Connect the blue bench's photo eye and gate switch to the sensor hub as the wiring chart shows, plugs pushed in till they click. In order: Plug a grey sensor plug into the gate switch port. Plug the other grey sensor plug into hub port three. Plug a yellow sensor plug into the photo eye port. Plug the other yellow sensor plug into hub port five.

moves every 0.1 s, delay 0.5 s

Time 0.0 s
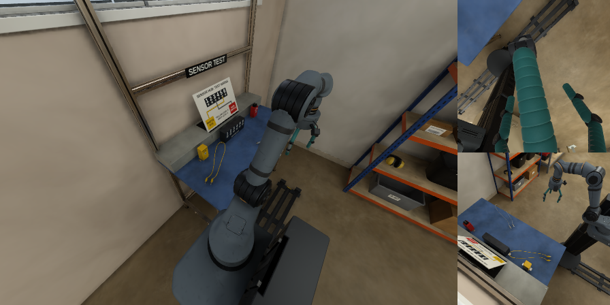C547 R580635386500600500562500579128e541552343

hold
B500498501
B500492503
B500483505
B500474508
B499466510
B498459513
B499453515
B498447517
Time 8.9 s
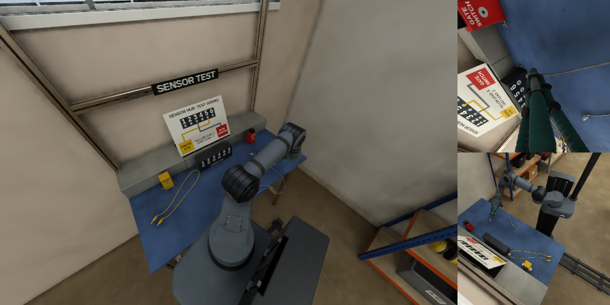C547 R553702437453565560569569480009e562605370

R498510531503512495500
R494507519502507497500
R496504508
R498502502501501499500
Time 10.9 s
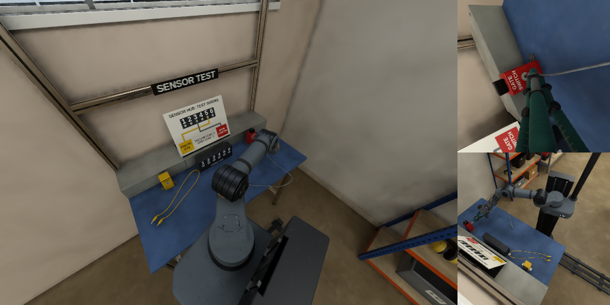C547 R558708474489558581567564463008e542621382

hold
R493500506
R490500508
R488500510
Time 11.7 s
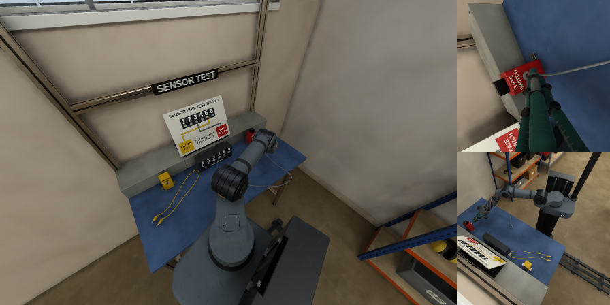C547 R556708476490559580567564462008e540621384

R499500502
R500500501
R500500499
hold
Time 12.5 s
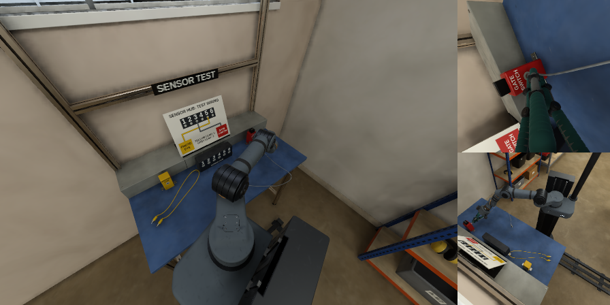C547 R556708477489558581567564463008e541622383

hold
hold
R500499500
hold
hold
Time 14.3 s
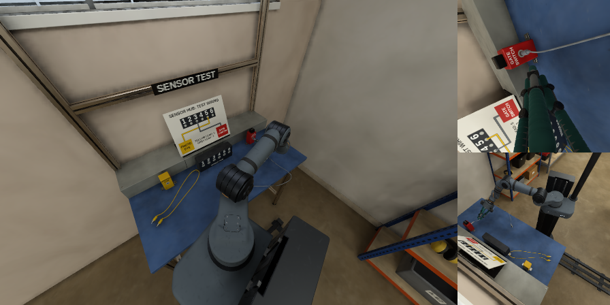C547 R554698453465562570570567475020e556604375

R487508440489478503500
R485512441489477502500
R485516443489477501500
R487520452490478500500
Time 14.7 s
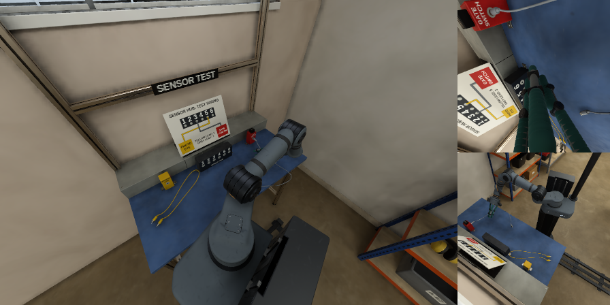C547 R548698427443567548571569487020e566600369

R489523464491481499500
R491522478493486499500
R494518490496492499500
R498510496498496499500
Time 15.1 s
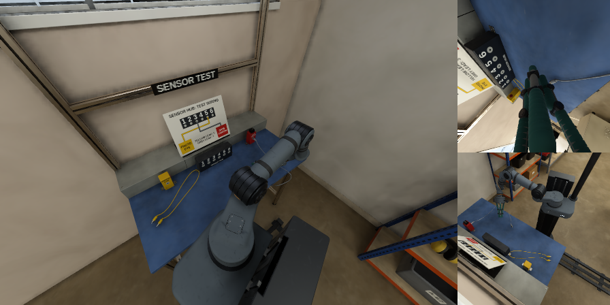C547 R542702402431570518571571500020e569602368

hold
hold
hold
R494502500500503500500
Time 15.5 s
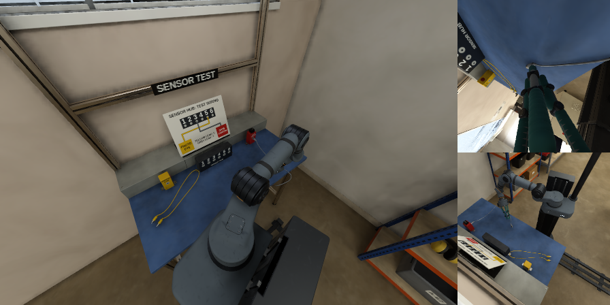C547 R538711389430571493570571509020e567610372

R488503499500507501500
R482505499500510501500
R480508499500511500500
R482511498500509499500
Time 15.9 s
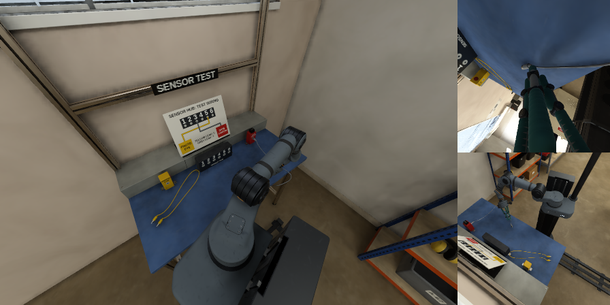C547 R538712388430571491570570510020e567610372

R486512498500507500500
R491510499500505500500
R496507500500502500480
R498504500
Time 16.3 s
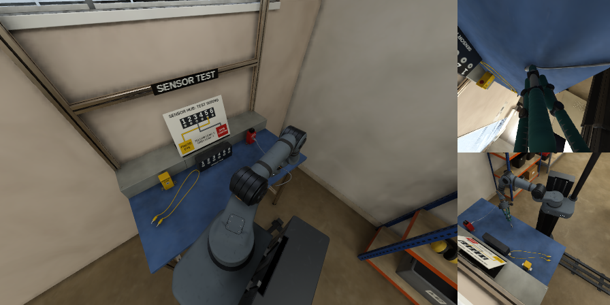C547 R532714388429570499570571502020e566609372

R500503500
R500502500
hold
hold
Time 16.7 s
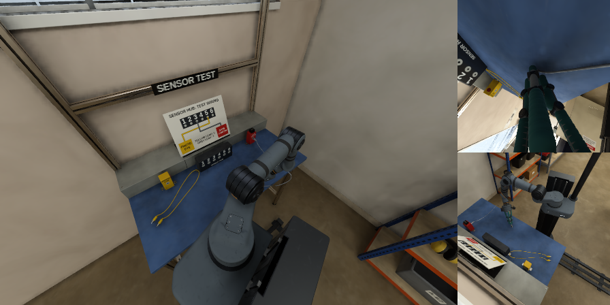C547 R526719387429571505570571495020e565611371

hold
hold
hold
R500501500
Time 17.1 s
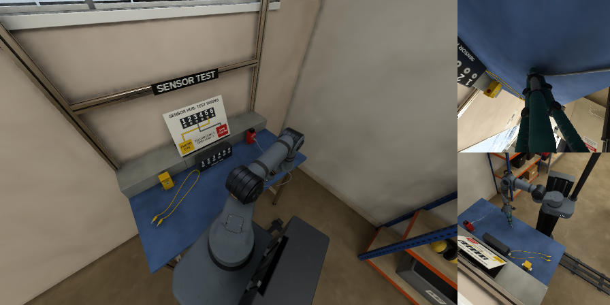C547 R526720388429570505570571495010e565612372

hold
hold
hold
hold
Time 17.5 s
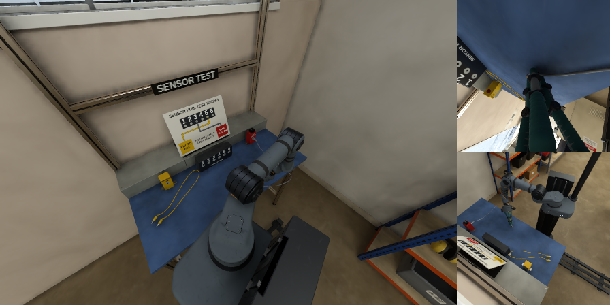C547 R526720387429570505570571495008e565612372

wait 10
R499490501499503500500
R497477502498507500500
R489466506495513500500
R478463510493519502500
R470472515492523503500e482468501
R466483518491524504500
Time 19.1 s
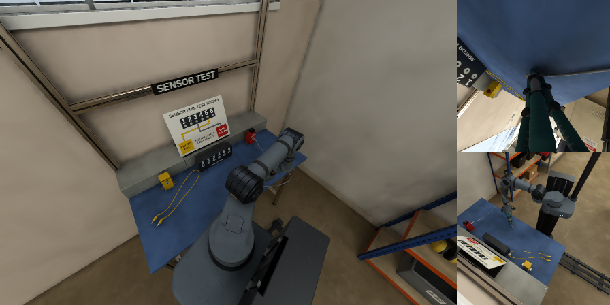C547 R526718387429571506570571493008e565610371

R464493519491525505500
R462499521492525505500
R460503523493525505500
R461505524494525505500
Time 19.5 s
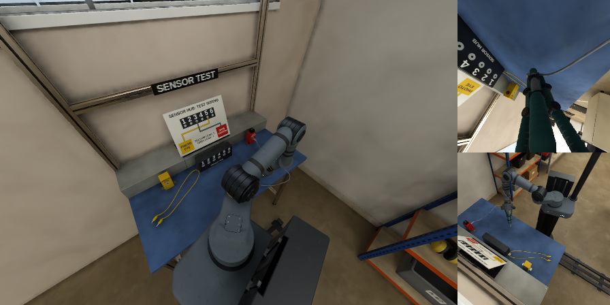C547 R518705392432571519564570468008e559594370

R465508524495522505500
R471509523496518505500
R479508520498512503500
R487507514499507502500
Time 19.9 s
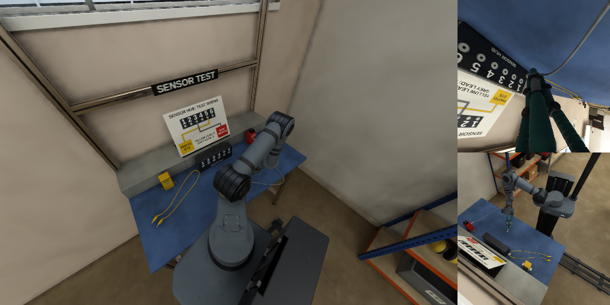C547 R501704401437570534541567439008e545593374

R494504507
hold
hold
hold
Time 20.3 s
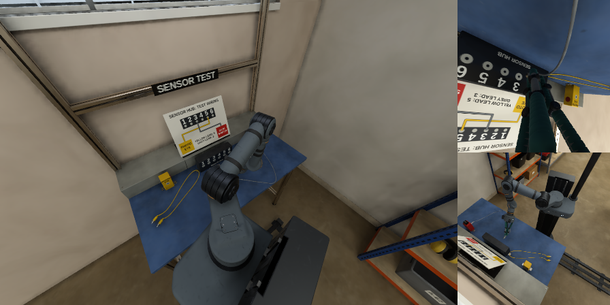C547 R488707411443568546519565426008e531598379

hold
hold
hold
hold
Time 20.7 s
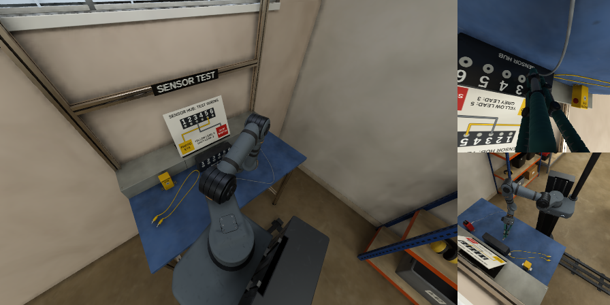C547 R487709413444568547516565426008e529599380

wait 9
R496498506
R492497512501500500500
R490498512
R492499509
R495499507
R497500505
R497500505
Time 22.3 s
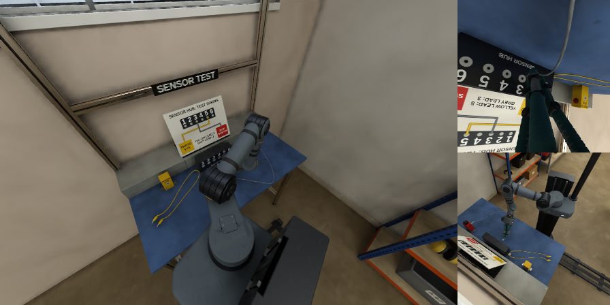C547 R486708415444568547516565426008e527599381

R496500505
R496500505
hold
hold
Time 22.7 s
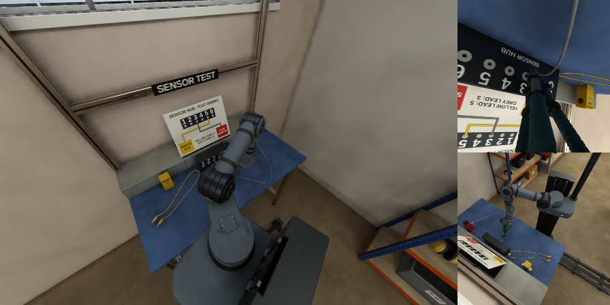C547 R483708419444568547516565426008e523599383

R495501506
R492501509501500501500
R490501511
R490501512
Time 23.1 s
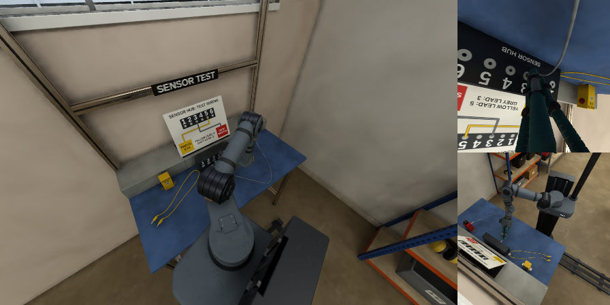C547 R482707420444568547517565426008e522598384

R491500510
hold
R495500506
R499500503
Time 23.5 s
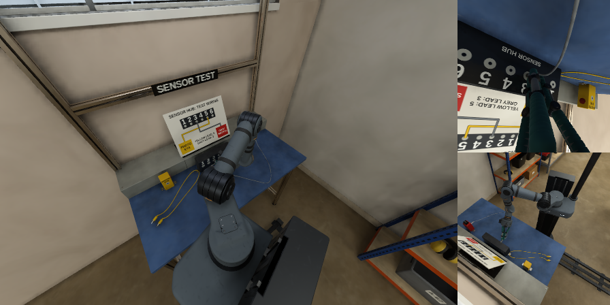C547 R481707421444568547517565426008e520598385

R500500501
R501500500
R501500499
hold
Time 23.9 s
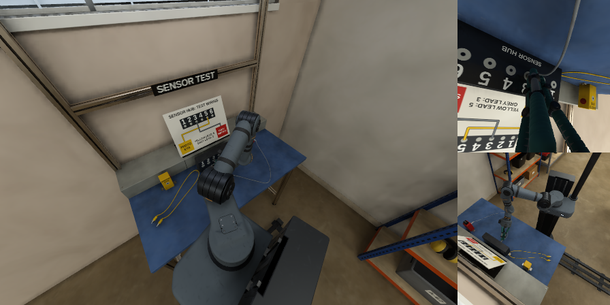C547 R480708421444569546517564425008e520598385

hold
hold
hold
hold
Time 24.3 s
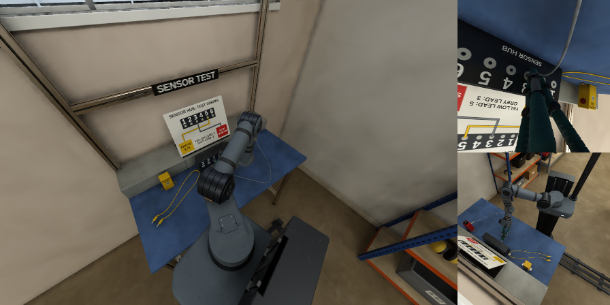C547 R482708420443567547516566426008e522599383

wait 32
R501500499500500500516
hold
hold
hold
hold
